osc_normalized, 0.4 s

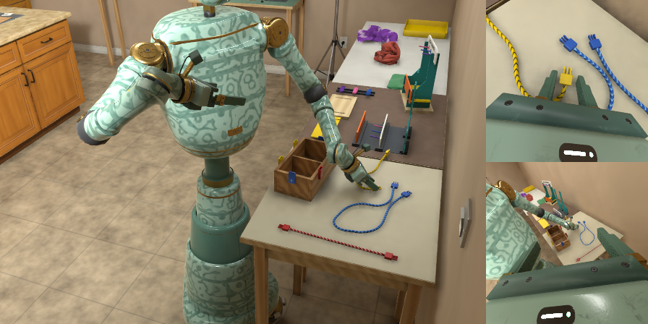R 413 -194 568, -7 93 -37, 100 8 0, 110. L 413 431 26, 33 63 -71, 88 -47 0, 37. Base. Camera 1370 -780 1068, -71 47 -53, 57 82 -3

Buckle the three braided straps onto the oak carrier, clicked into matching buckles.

[0.000, 0.000, 0.000, 0.000, 0.000, 0.000, -1.00, 0.003, 0.011, -0.040, 0.000, 0.000, 0.000, 0.33, 0.000, 0.000, 0.000]
